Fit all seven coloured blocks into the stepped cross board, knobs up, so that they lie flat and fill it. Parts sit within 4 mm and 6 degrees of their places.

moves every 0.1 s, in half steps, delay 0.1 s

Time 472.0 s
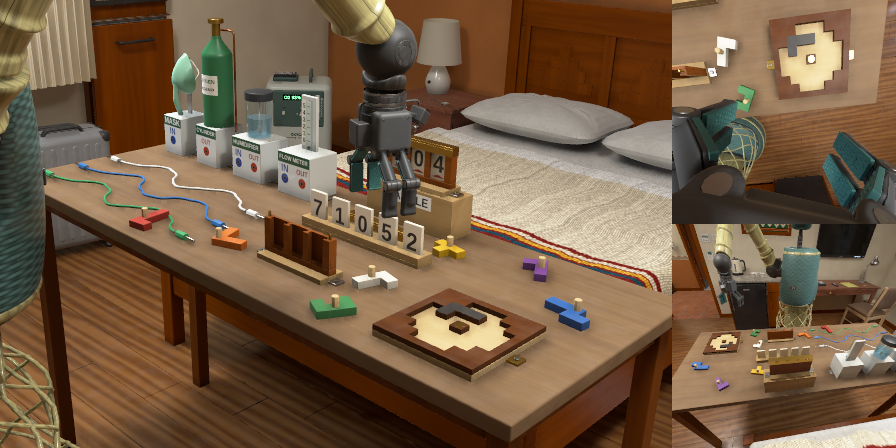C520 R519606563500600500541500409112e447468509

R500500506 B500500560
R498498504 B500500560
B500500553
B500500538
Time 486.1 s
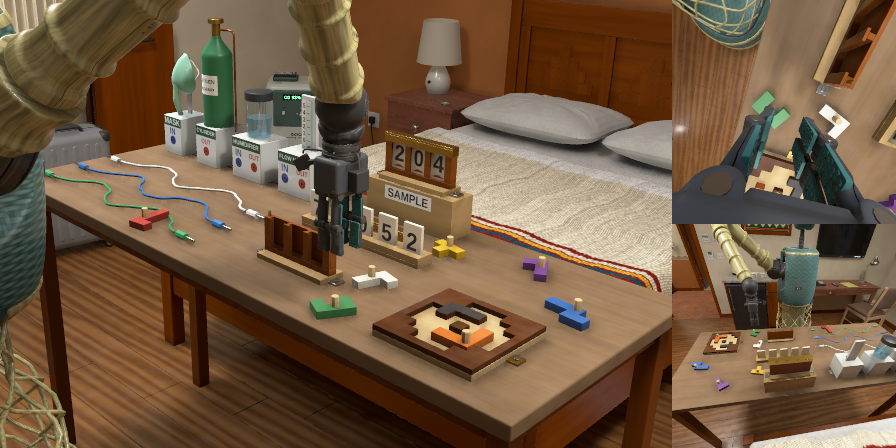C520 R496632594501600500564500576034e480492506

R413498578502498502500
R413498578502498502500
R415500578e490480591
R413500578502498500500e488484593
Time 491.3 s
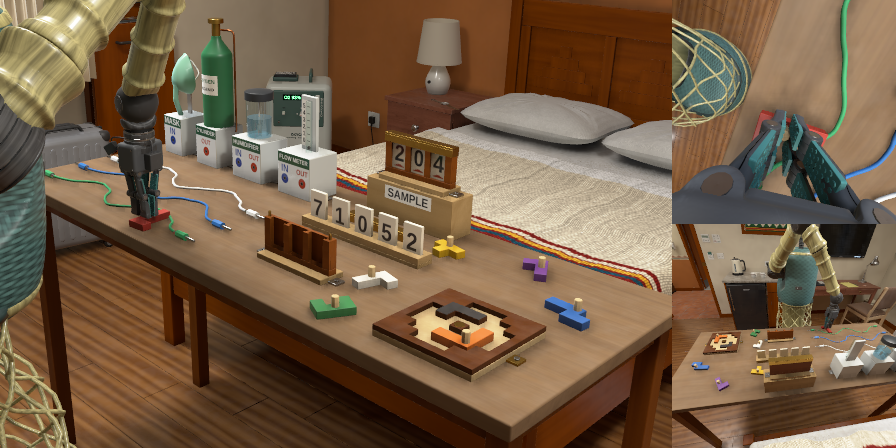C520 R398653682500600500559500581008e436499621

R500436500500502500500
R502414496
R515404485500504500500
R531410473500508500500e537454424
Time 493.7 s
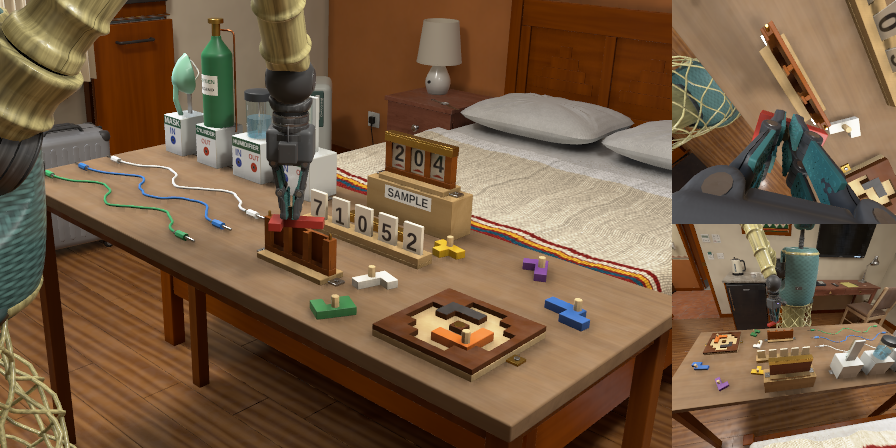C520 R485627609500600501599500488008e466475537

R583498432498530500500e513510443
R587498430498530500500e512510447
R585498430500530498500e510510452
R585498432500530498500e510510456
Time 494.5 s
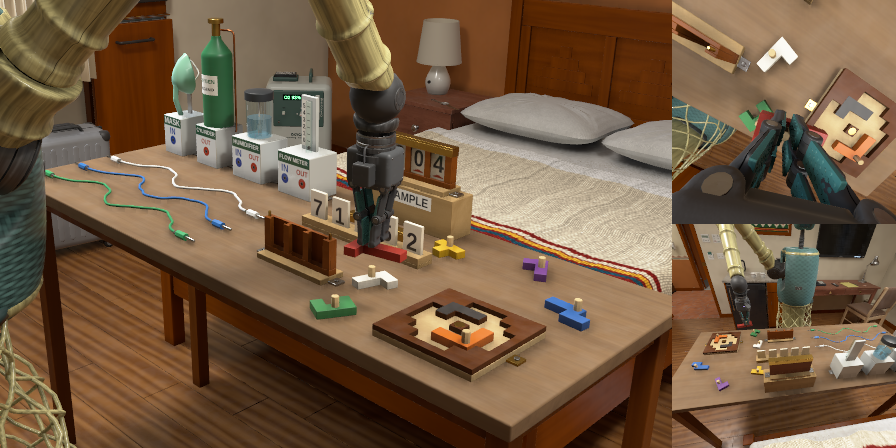C520 R522627579500600501584500445008e472481514

R583500432498522500500
R581506434498518498500e520528465
R573530441498514498500
R562554451500508498500
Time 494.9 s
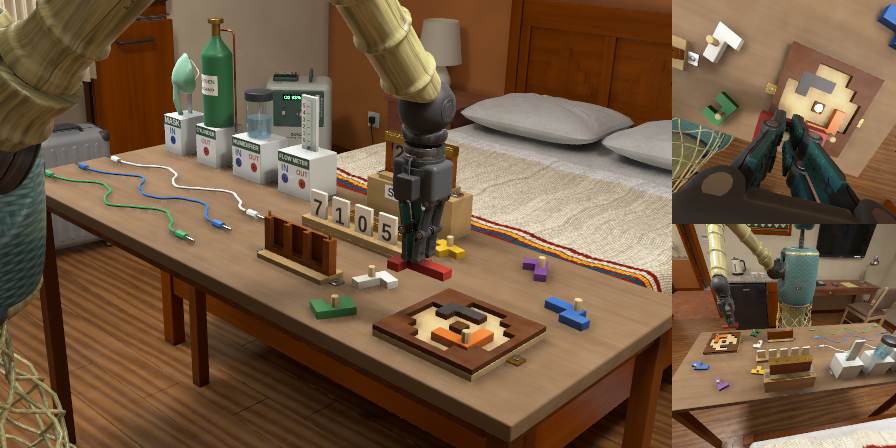C520 R539630565500600500575501434008e476488505

R539570470500504498500
R516572489
R500558500
R496538504
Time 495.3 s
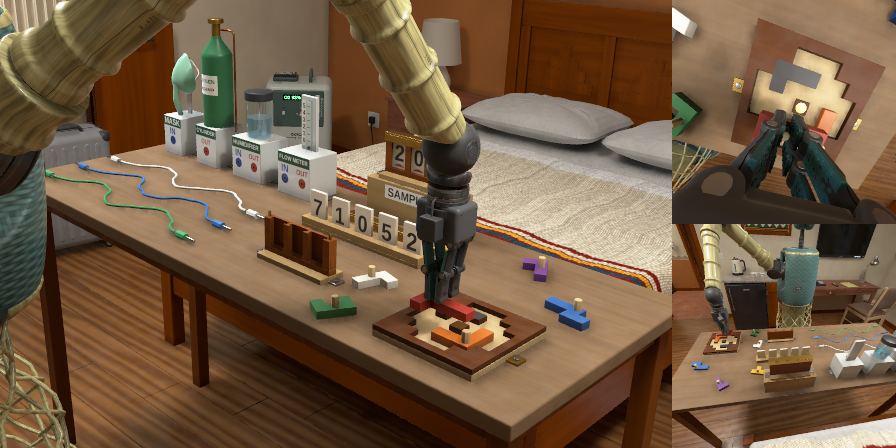C520 R544645560500600500574500432008e484496508

R498518502
hold
hold
hold
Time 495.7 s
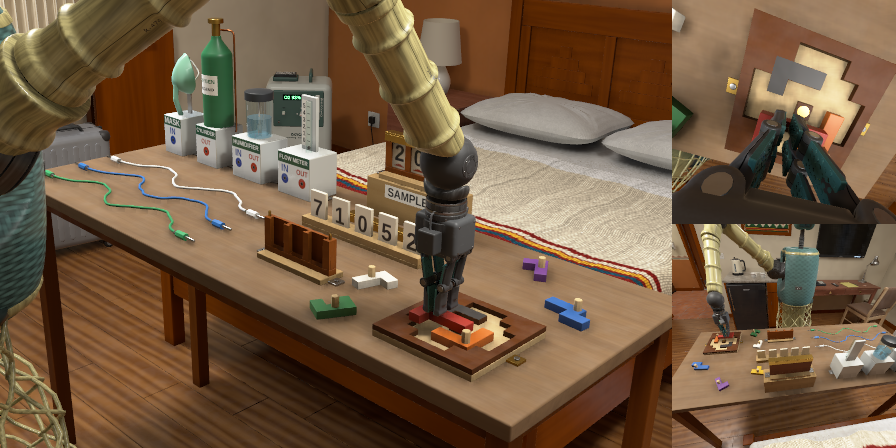C520 R544647560500600500574500432008e485497509

hold
hold
R498498502
hold
R498498502
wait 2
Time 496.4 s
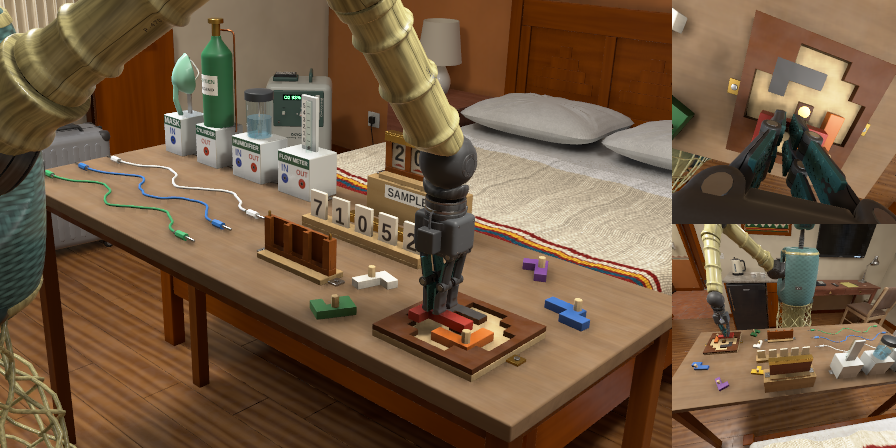C520 R544647561500600500574500433008e485497509

R500502502
R500506502500498502500
R500508500
R500508500
R500506500
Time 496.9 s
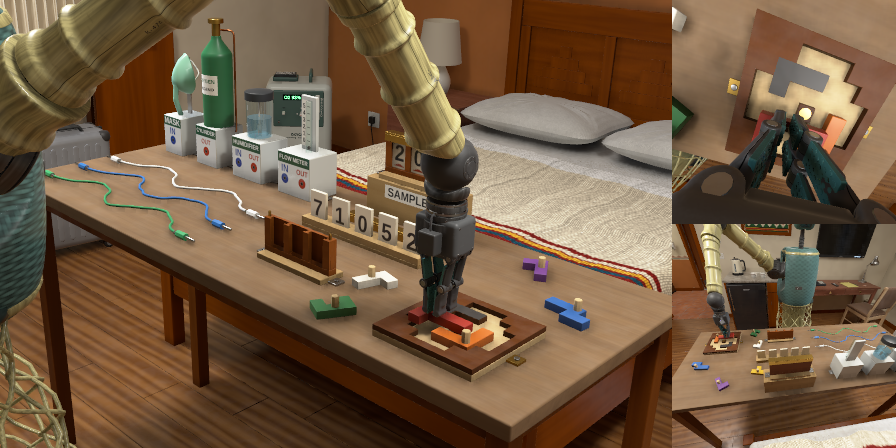C520 R544649561499600501574501433008e486498509

R498506500
R498506500
R500508500
R500508502
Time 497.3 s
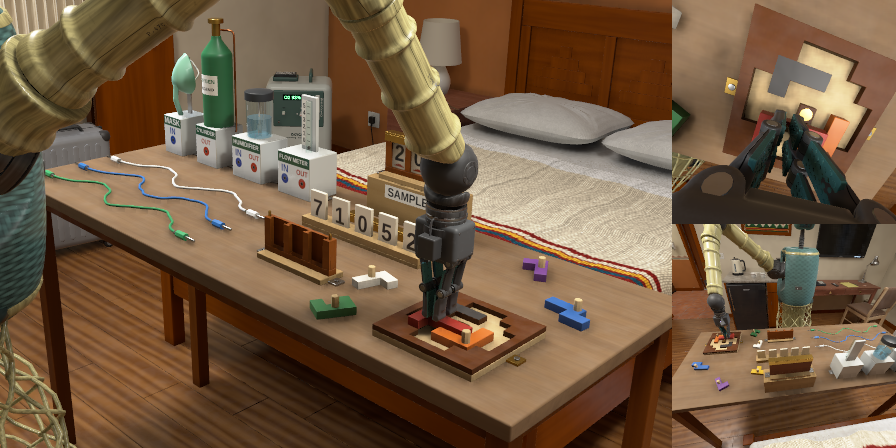C520 R544650561499600500574501433008e487499510

R498506502e504506500
R498506500e502504500
R498506500e502504500
Re502502500
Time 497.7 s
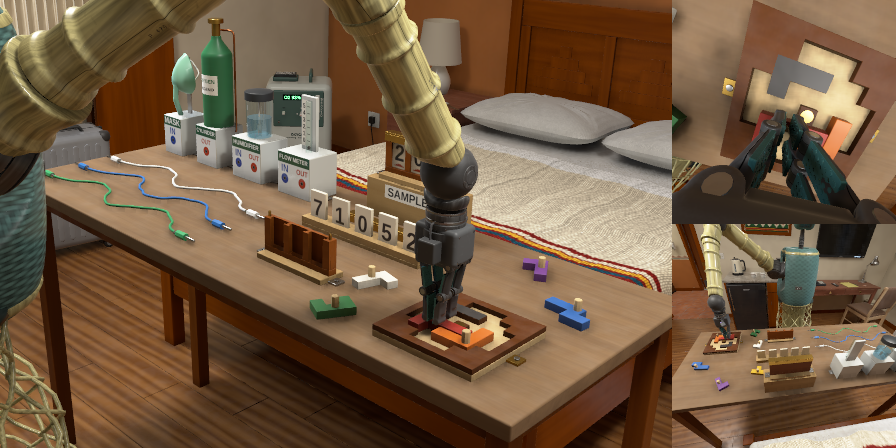C520 R544652561500600500574501433008e487500510

hold
hold
hold
R500502500500500500526
hold
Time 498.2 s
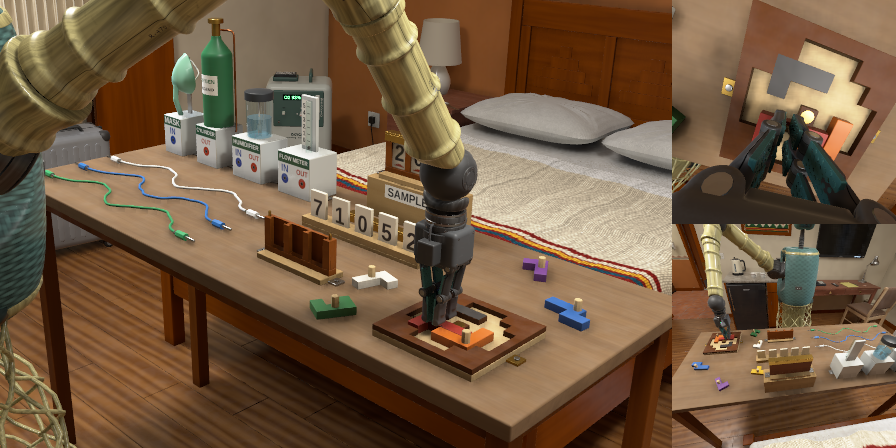C520 R544652561500600500574501433008e488500510

hold
hold
hold
hold
hold
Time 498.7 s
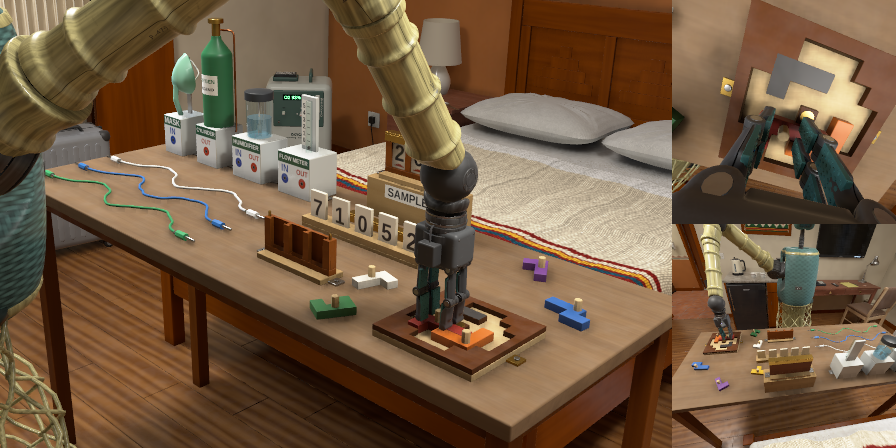C520 R544652561499600501574501433034e488500510

hold
R498482500
R498460502
R504434510500502500500e475470485
R513420521500508500500e474468491
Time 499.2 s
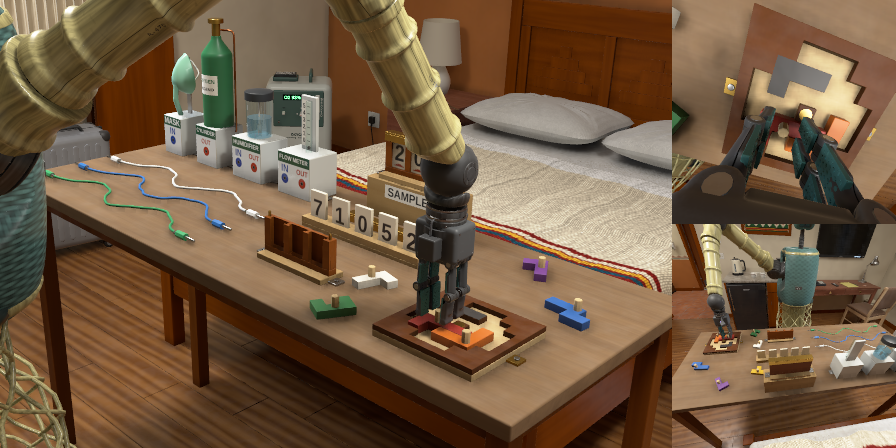C520 R544647561500600501574501433034e484497508

R534436543500518500500e491482522
R553464564500528500500e511502556
R561486575500536500500e523516573
R561496573500538500500e524522579
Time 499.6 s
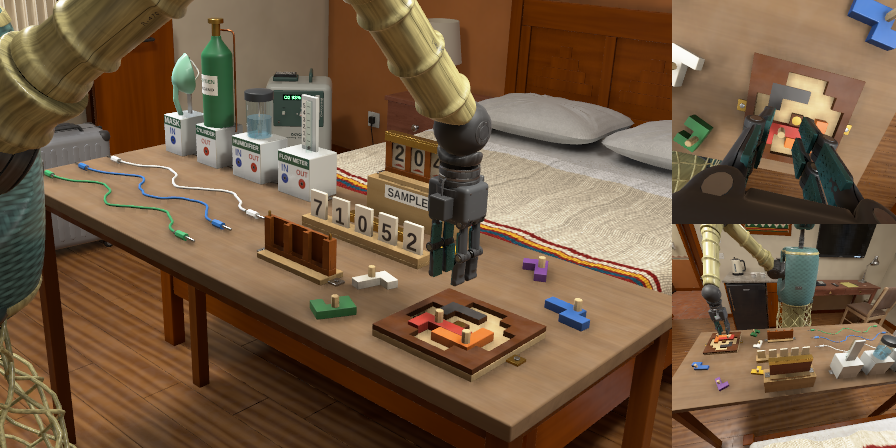C520 R552635571500600501563501422034e485496518

R557498571500538500500e524526579
R557498571500538500500e521528577
R559498571500538498500e521530575
R559500571500536498500
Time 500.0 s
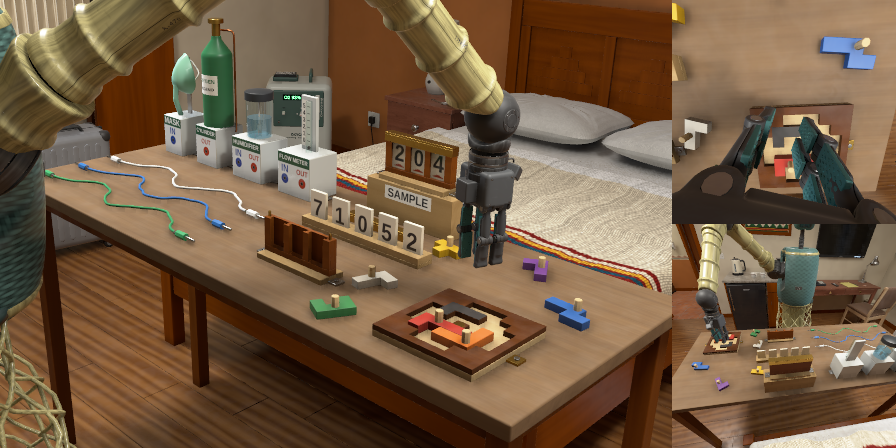C520 R566635586499600500538500407034e490502534

R557498569502536498500
R557498571502538498500
R557498571500538498500
R557500571500538498500
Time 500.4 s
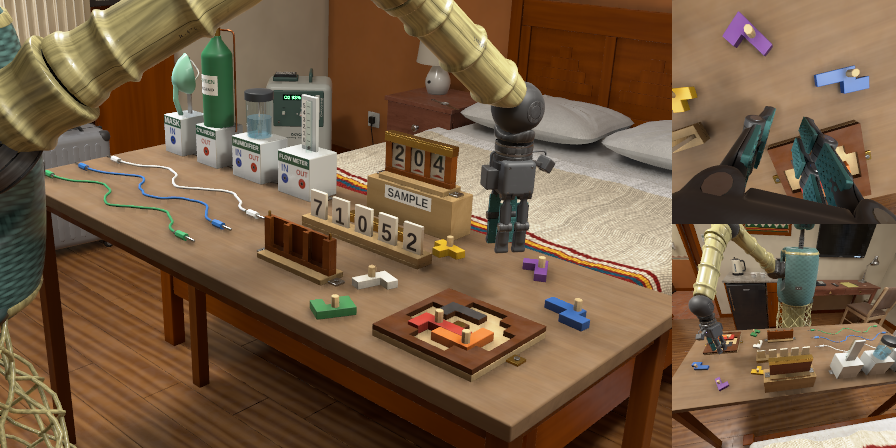C520 R578635601499600500511500401034e494511551

R559500571502538498500
R559502571502536498500
R559510571500530498500
R555520568500524498500
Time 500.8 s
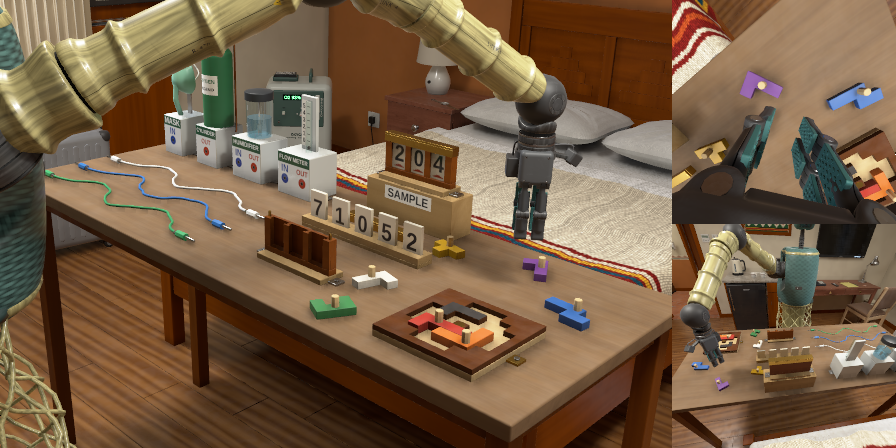C520 R591636616500600500483500401034e498526567

R538528548502514498500
R521530525502506498500
R508516506
hold
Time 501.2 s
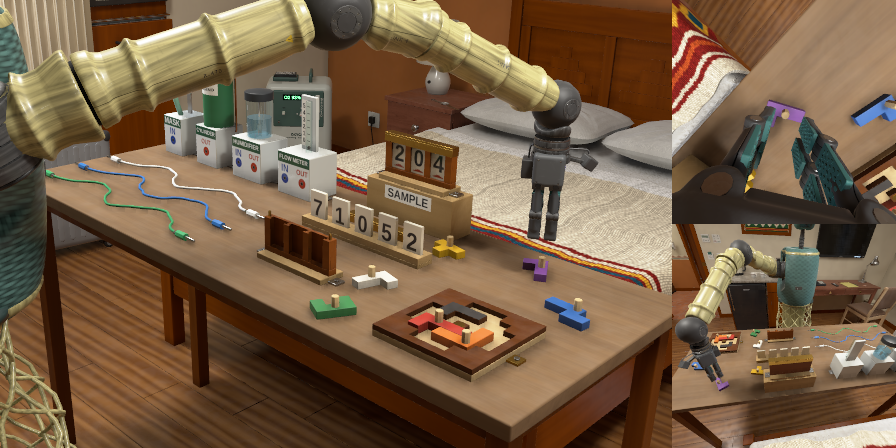C520 R599641625500600500474500403034e500538574

hold
R498500498500500500500
R500504498
R502516498
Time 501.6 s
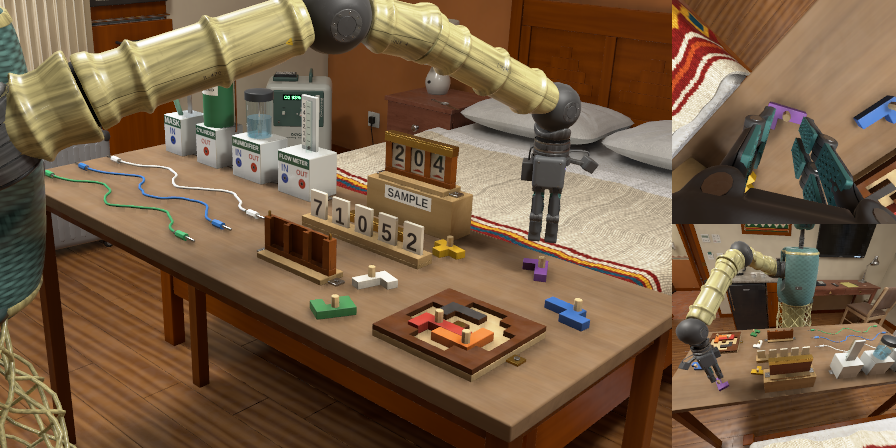C520 R599642625500600500474500403034e500538573

R502532498
R502548496
R502554496
R500546498
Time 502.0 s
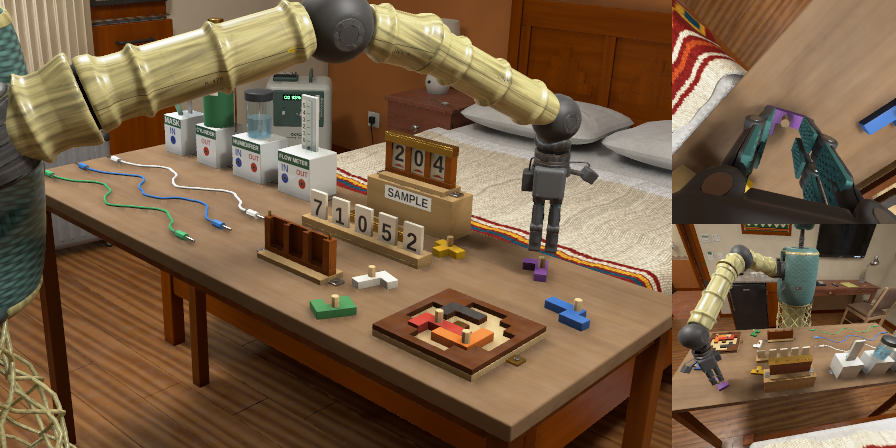C520 R599650624500600500474500403034e501544574

R498530500
R498514500
hold
hold
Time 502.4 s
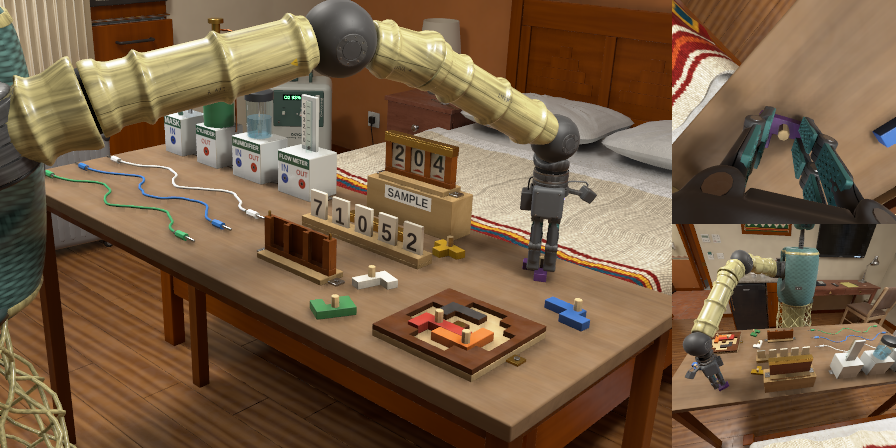C520 R599655624500600500474500403034e502547575

R500498500500500500466
hold
hold
hold
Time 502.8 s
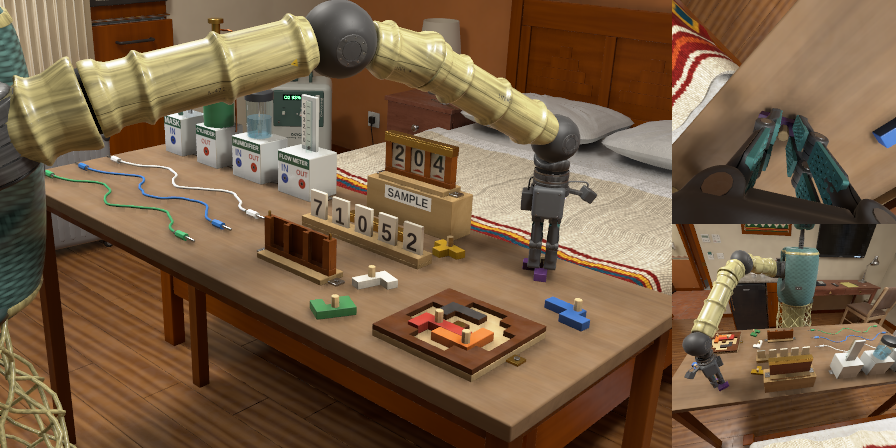C520 R599655624500600500474500403008e502547574

hold
hold
hold
hold
R498482502e500490494
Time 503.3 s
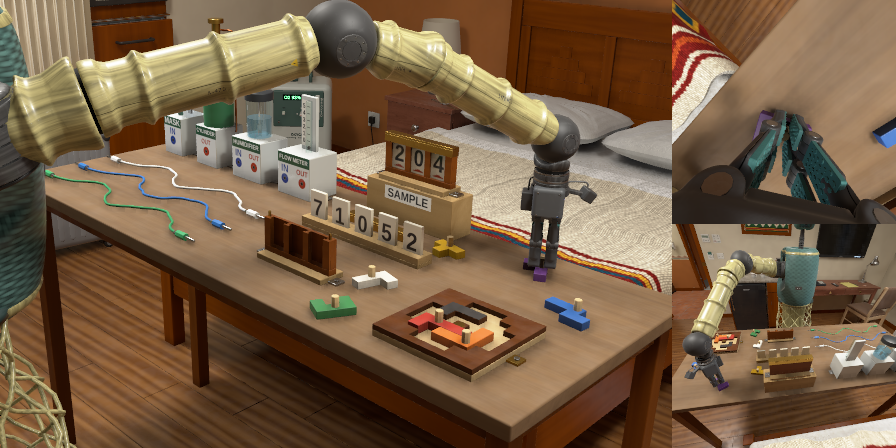C520 R599655624500600500474500403008e502547574

R498464500e498478494
R498436500e494462490
R496418496500502500500e489448488
R489408480498506500500e485428477
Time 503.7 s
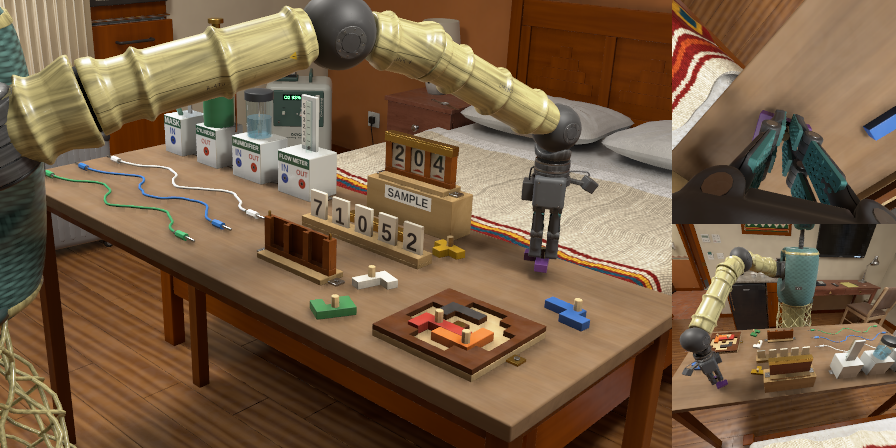C520 R599646624500600501474501403008e500539572

R480414459498510502500e482418465
R469438433500514502500
R462468414500518502500
R460488404500518502500
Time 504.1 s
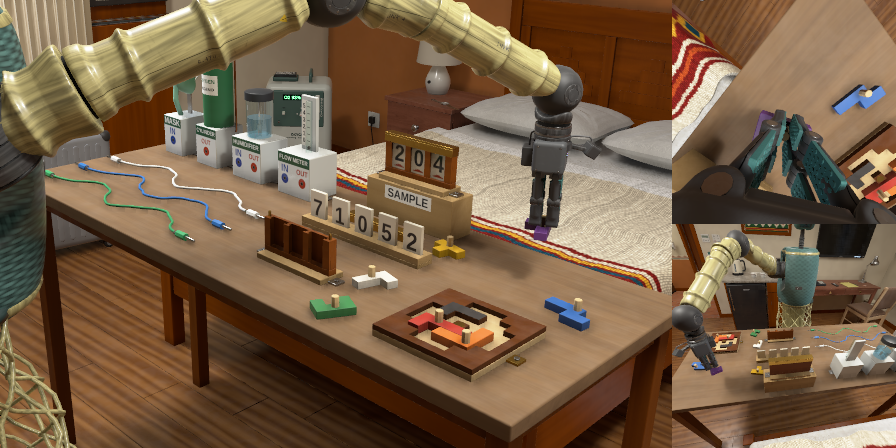C520 R594631613500600500466500406008e496520562

R458496402500518502500
R456500402500518500500
R456498404500518500500
R458498404498518502500
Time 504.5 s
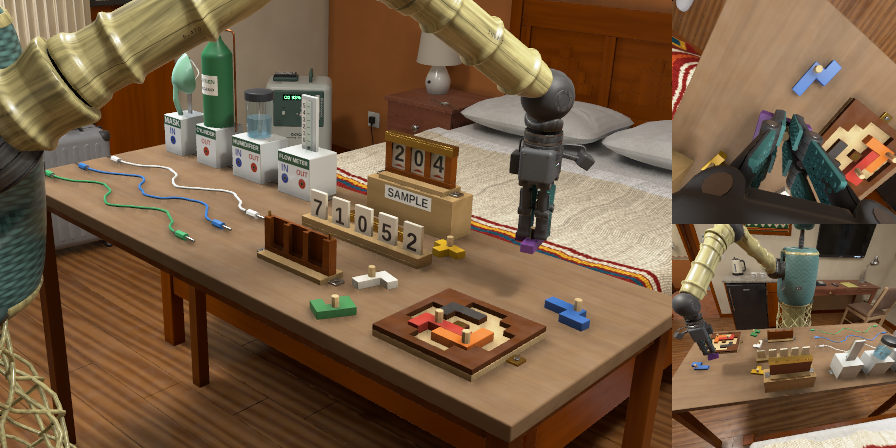C520 R585630593500600501454501411008e491506549

R458498404498518502500e481458441
R458500404498518502500e479460441
R458500402500518502500
R458498404500518500500
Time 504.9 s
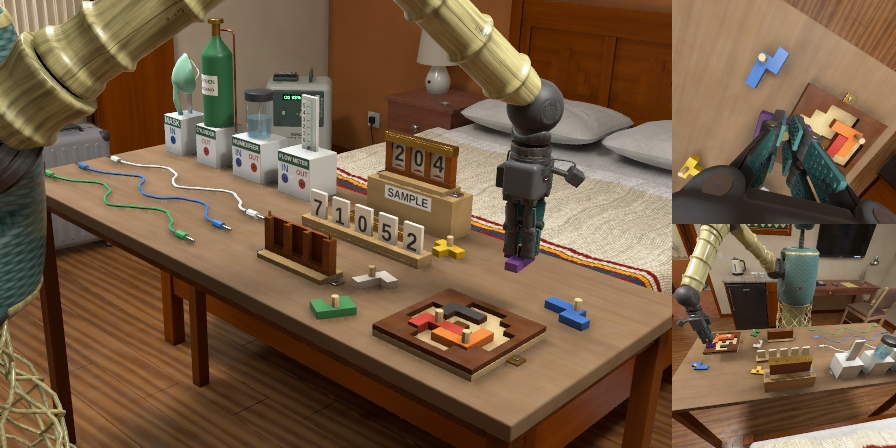C520 R576630572500600501442500419008e487496536

R458502406498516500500
R460522414498514502500
R467546425498510502500
R482562453
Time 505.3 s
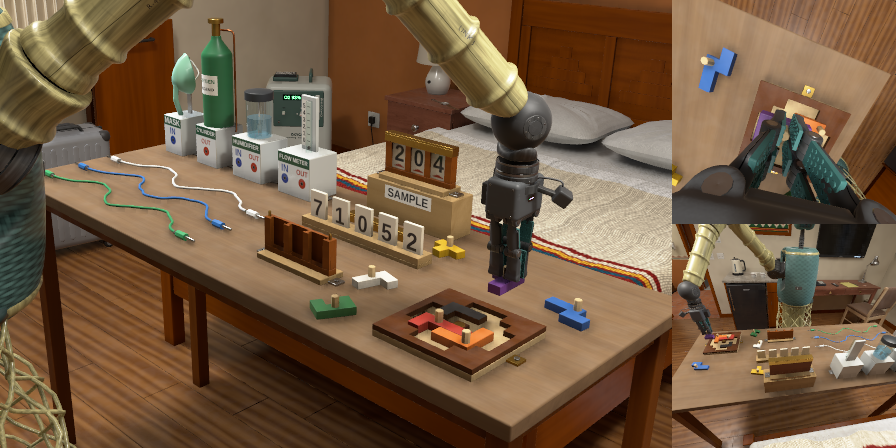C520 R567633553499600501433500426008e484493527

R493566480500502500500
R498554498e524530499
R498536502e516522499
R498516502e508510502
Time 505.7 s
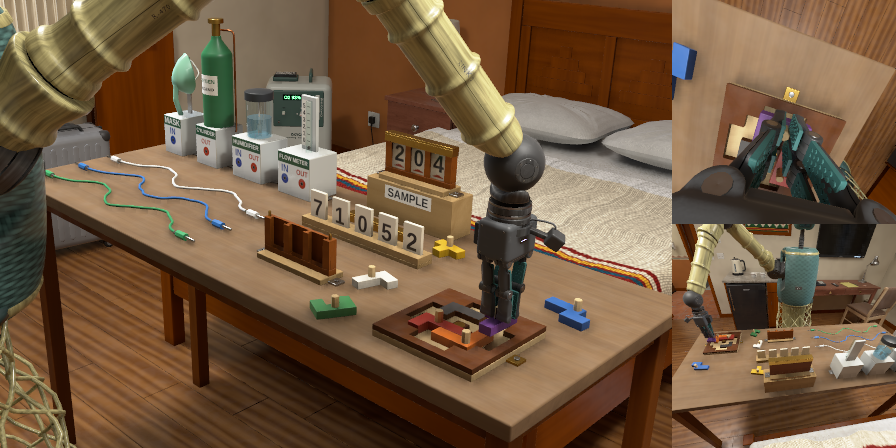C520 R565646548499600501432500427008e488498527

Re502504502
hold
hold
R500500500
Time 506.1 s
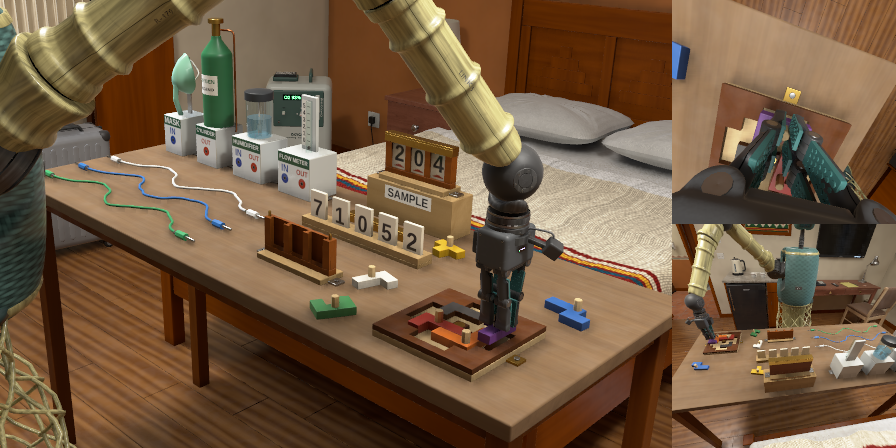C520 R565647548499600501432500427008e488499527

R498506500
R498508500
R498506500
R500506500
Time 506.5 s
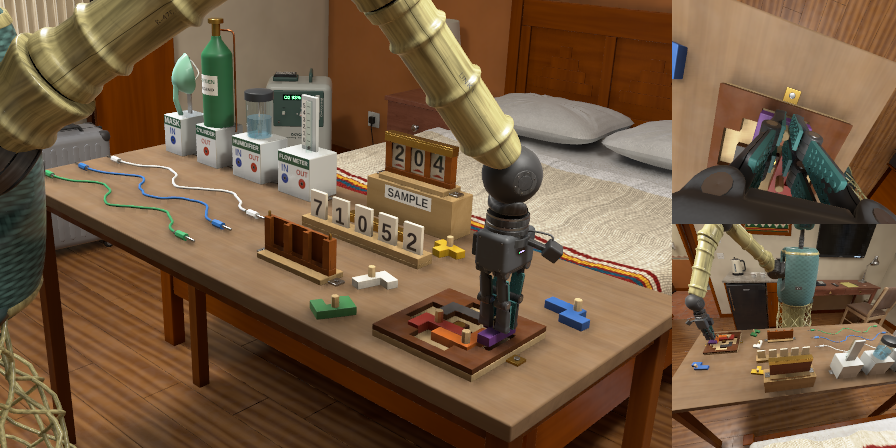C520 R565649548499600501432500427008e489500527

R498506500
R498506502
R500506502
R500508500
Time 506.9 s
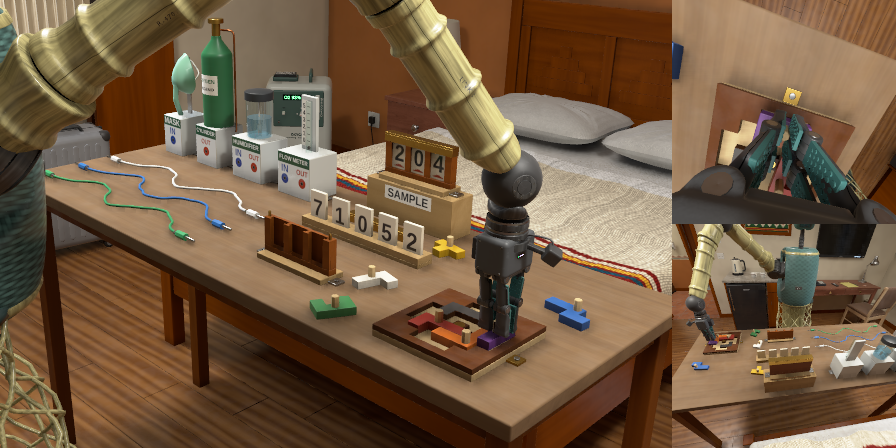C520 R565650548499600501432500427008e490501527

R500508498
R498506498
R498504500
R498504500
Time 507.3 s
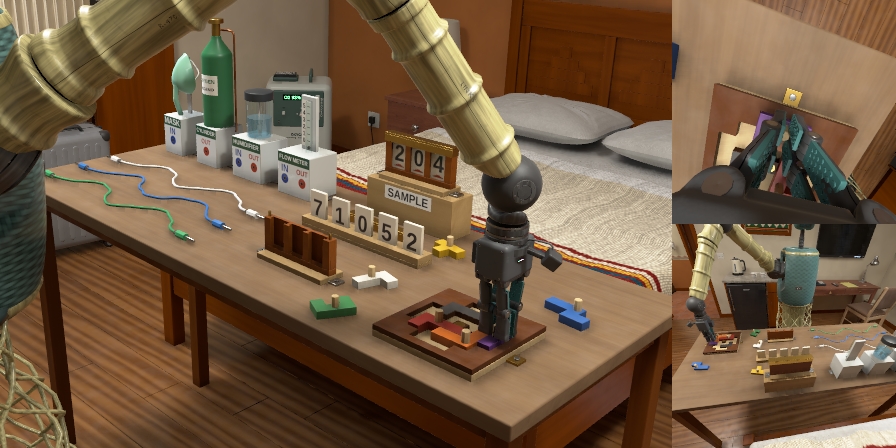C520 R565652548499600501432500427008e490502527

hold
hold
R500500500500498500526
hold
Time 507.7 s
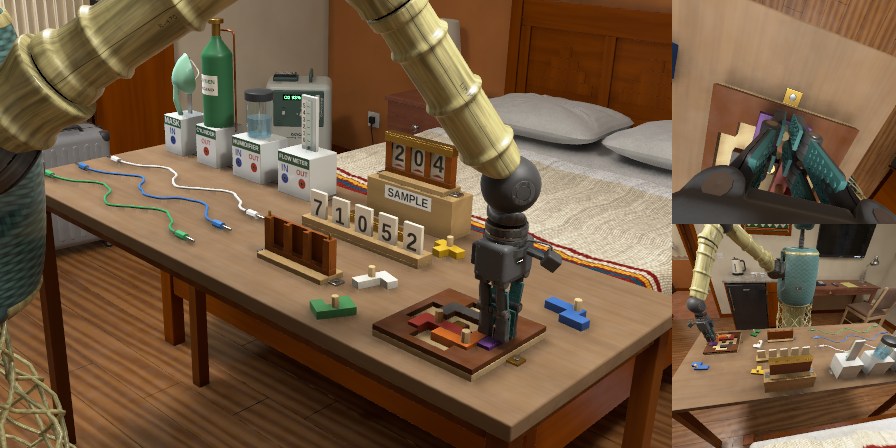C520 R565652548499600501432500427008e490502527

hold
hold
hold
hold
R498482500
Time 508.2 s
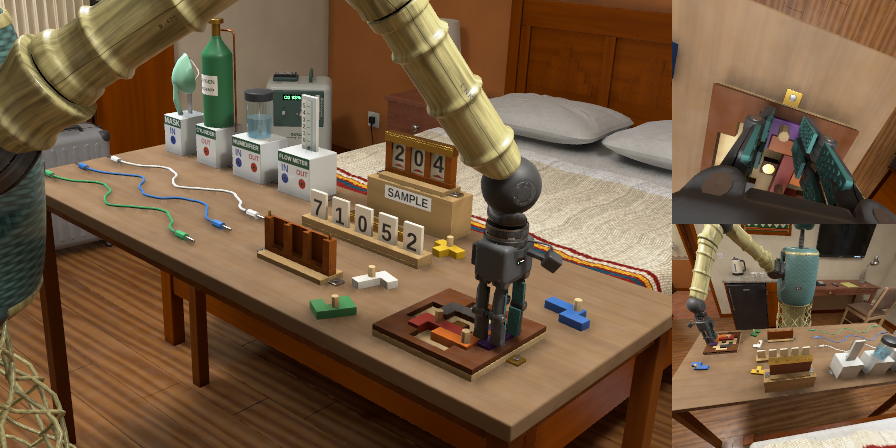C520 R565652548499600501433500426034e491502527

R500462502
R506434508500502500500
R517418517e476466501
R544434540498504500500e493490518
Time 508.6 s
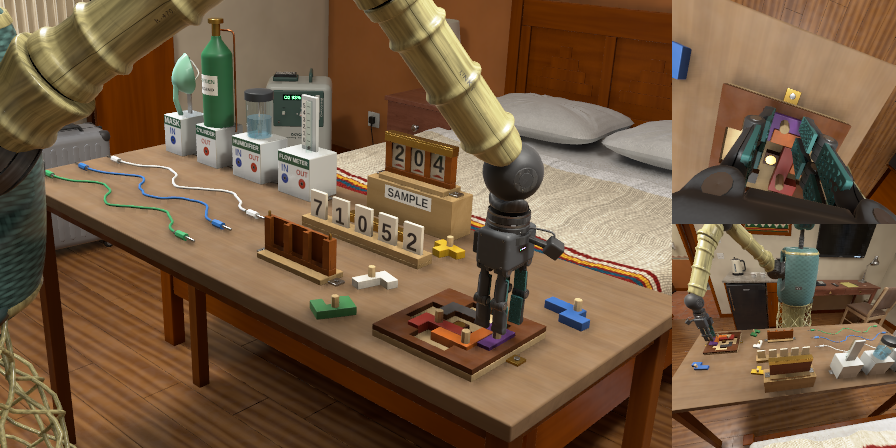C520 R566642549500600501432501427034e486496527

R571462559498508500500
R585488568500508500500
R587498572500508500500
R583500570500508498500
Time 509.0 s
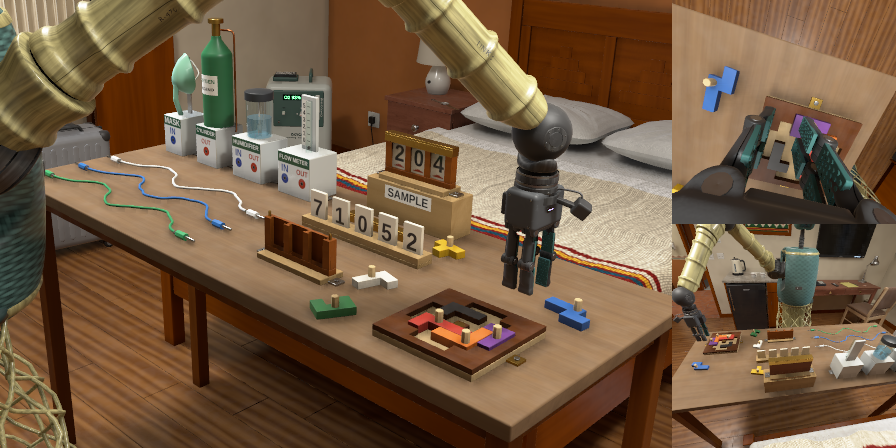C520 R581635561499600500429500430034e492504537

R583502572500508498500
R581512570500508498500
R573522561500506498500
R550530542
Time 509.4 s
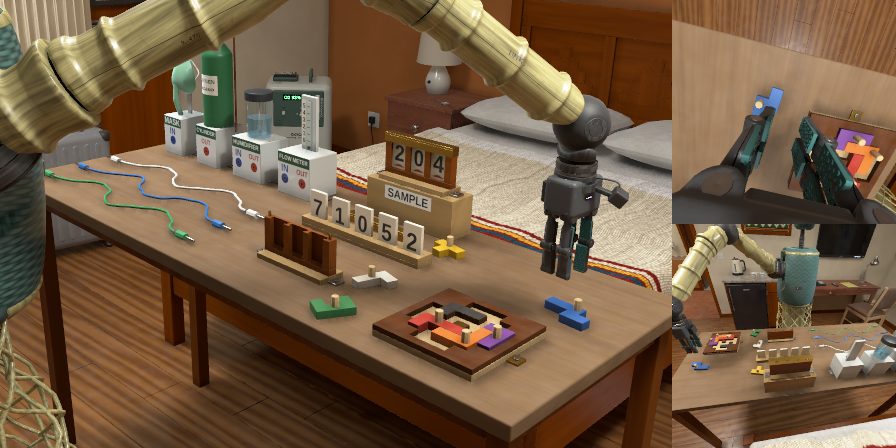C520 R599637575499600500424499435034e500521550

R525530521502502498500
R508518508
hold
hold
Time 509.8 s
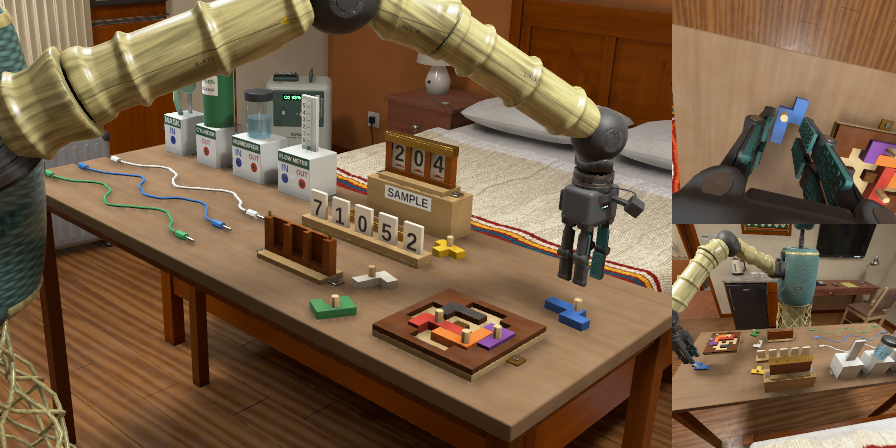C520 R605642579499600500423500436034e502527552

hold
R500514498
R500532496
R500550498
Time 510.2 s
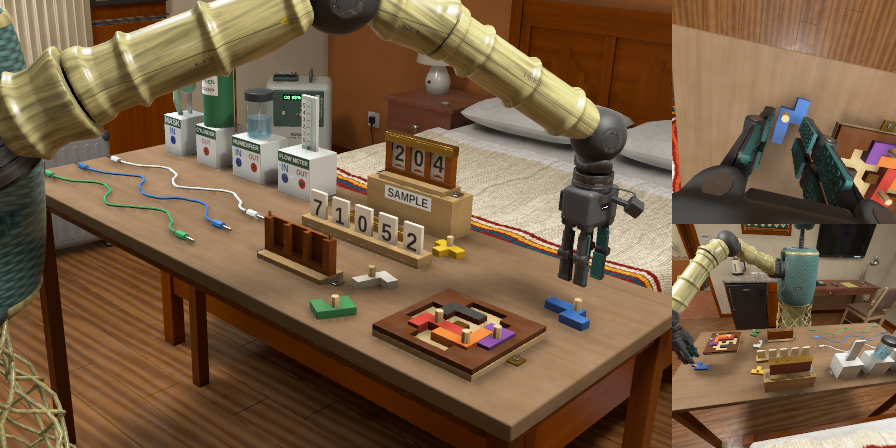C520 R605644579500600500424500436034e503529552

R498554500e512532499
R498544500e512528495
R500528498
R500512500
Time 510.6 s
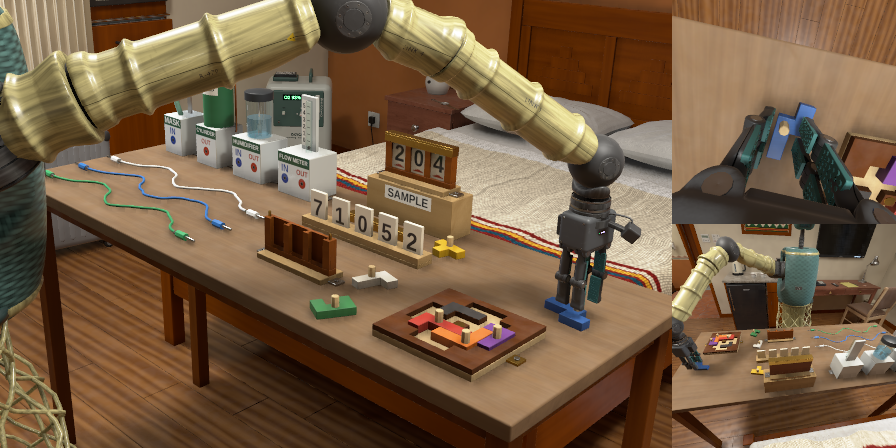C520 R605655579500600500424500436034e505535552

hold
hold
R498498500498500500466
hold
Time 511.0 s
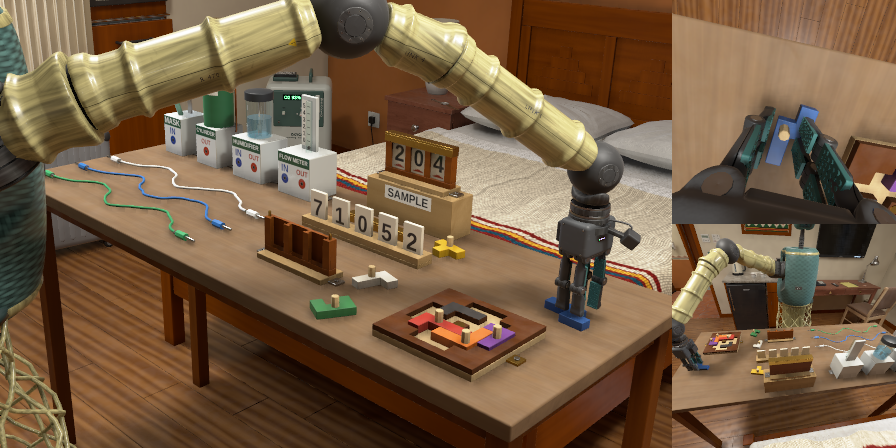C520 R605655579500600500423500436034e505535552

R498500500500500500500
hold
hold
hold
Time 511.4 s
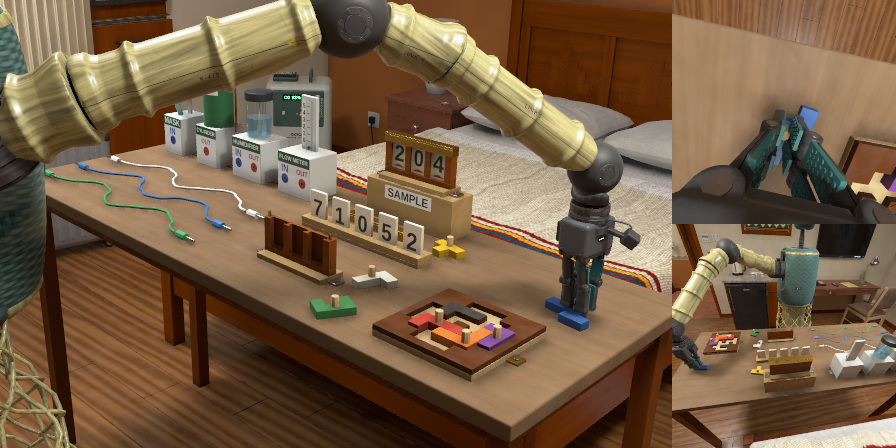C520 R605655579500600500424500436008e505535552

hold
hold
R500484502
R498464502
R498436500
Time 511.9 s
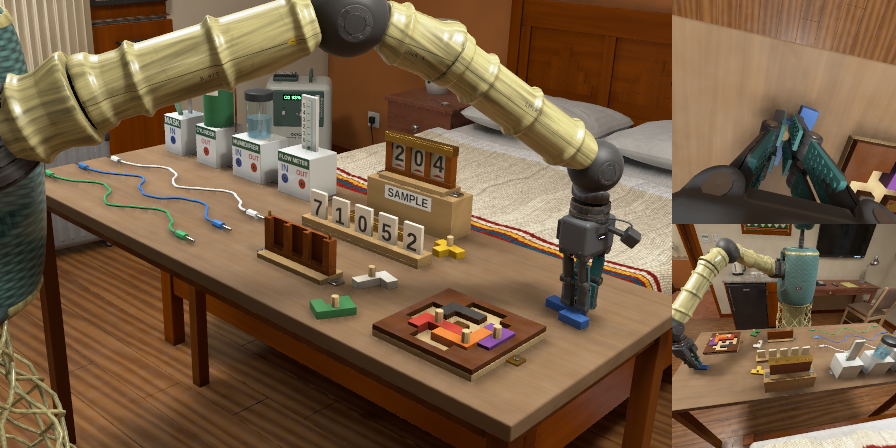C520 R605652579500600500423500436008e504533552

R494416498500498500500
R476410495500496500500
R455416488500494500500
R431436481500492502500
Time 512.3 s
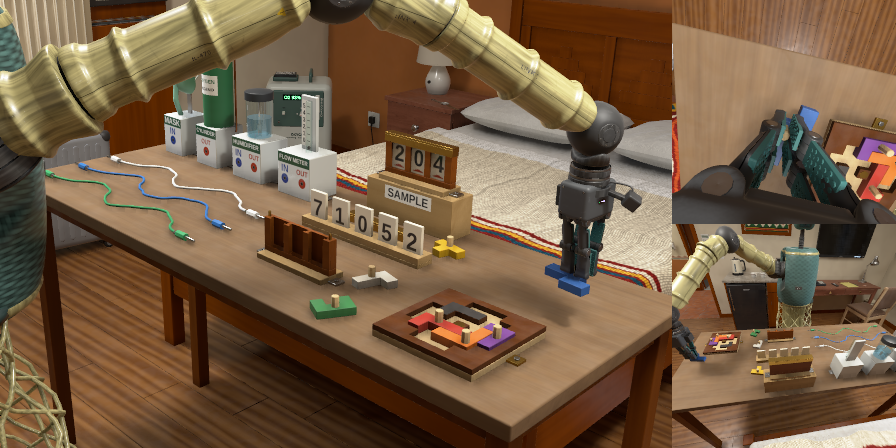C520 R600635578500600500425501434008e498518549

R411462476500490502500
R401486472498490502500
R401500472498490502500e458432466
R407526474500492502500
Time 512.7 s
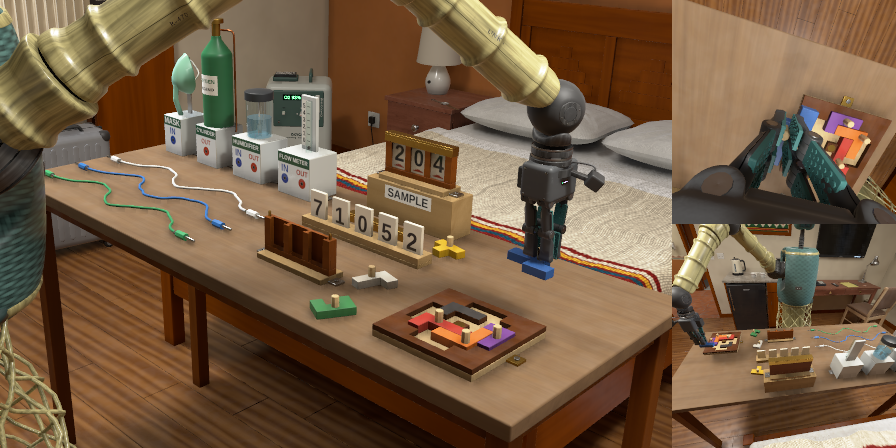C520 R578630572500600500431501428008e488500542

R423548477500494502500
R453562488500496502500
R480564497
R494554500
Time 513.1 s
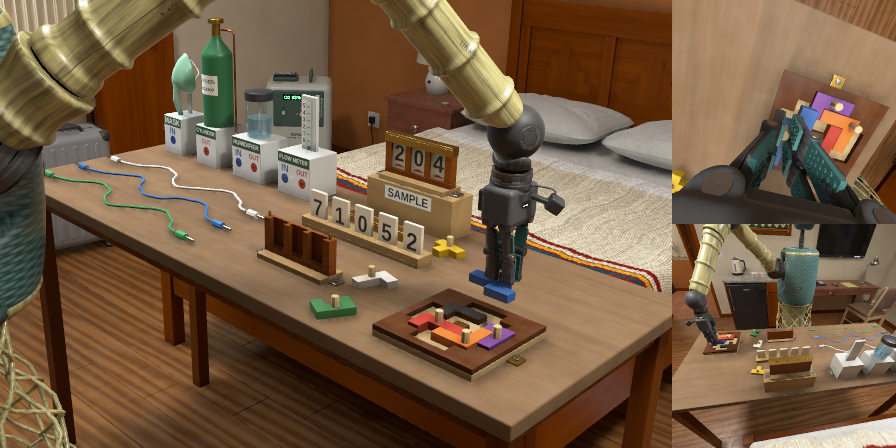C520 R569642569499600501433500426008e488499540

R500536500
R498516500
R498504502
hold
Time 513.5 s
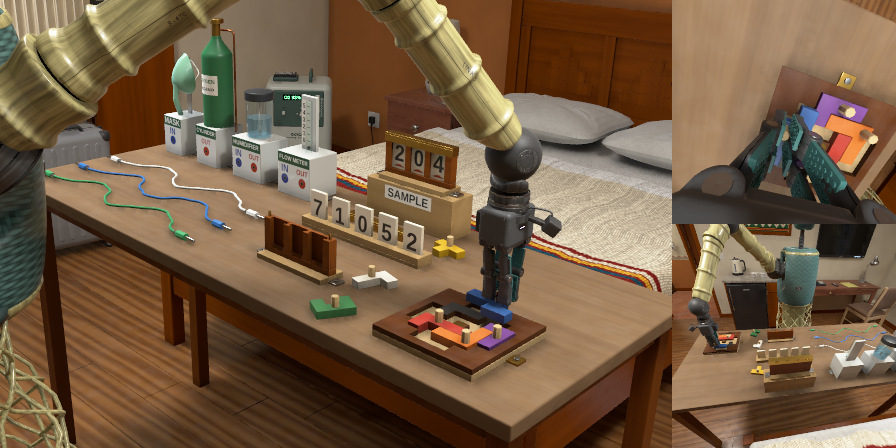C520 R569647569499600501433500426008e490502541

hold
R500502498
R500506498500498498500
R498508500
